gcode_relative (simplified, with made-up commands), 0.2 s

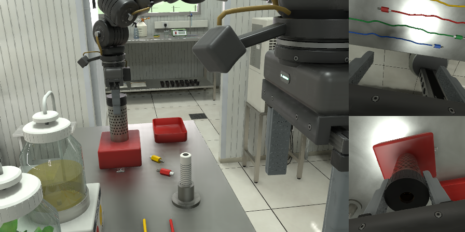R 670 -256 1042, 0 0 -100, 9 -100 0, 55. L 434 414 1160, 0 0 -100, 0 -100 0, 110. Base. Camera 559 657 1323, -6 -94 -33, -100 7 -2

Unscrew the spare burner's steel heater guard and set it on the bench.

T1 G91 G1 X0.0 Y0.0 Z0.0 A0.0 B0.0 C24.1 S47.0
